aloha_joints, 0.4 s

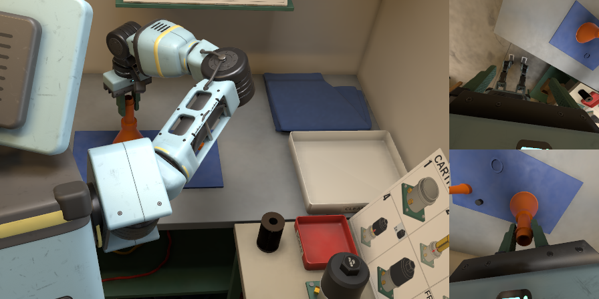R joints -46 126 58 92 103 -76 -165, 524 -365 161, 0 1 -100, -31 95 0, 30. L joints 127 3 -67 94 -72 112 -83, 364 -39 381, 0 0 -100, 0 -100 0, 110. Torso joints 449. Base. Camera -547 -108 1129, 63 -32 -71, -37 -93 9
[2.210, 0.058, -1.163, 1.634, -1.261, 1.959, -1.450, 1.00, -0.797, 2.203, 1.011, 1.609, 1.803, -1.331, -2.884, 0.27, 0.449, 0.000, 0.000, 0.000]

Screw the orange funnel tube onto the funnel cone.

[2.200, 0.058, -1.170, 1.631, -1.267, 1.955, -1.456, 1.00, -0.843, 2.202, 1.037, 1.594, 1.790, -1.326, -2.706, 0.18, 0.451, 0.000, 0.000, 0.000]
